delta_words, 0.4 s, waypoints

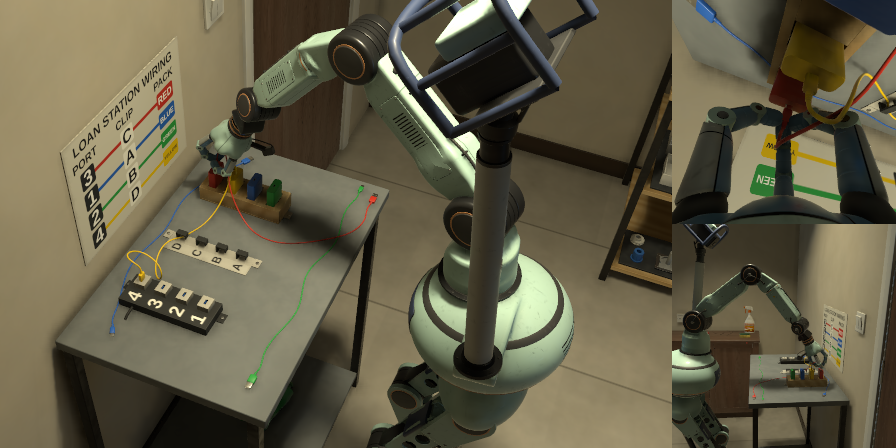R -214 1339 1537, -44 87 23, -51 -3 -86, 2, tips 0 -11 133, 5 10 131, -5 2 129. Base. Camera 1435, 4 70 71, 100 -5 0

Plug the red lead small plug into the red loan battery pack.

R left 1 down 4 close 2t500509494i494489493m505497496
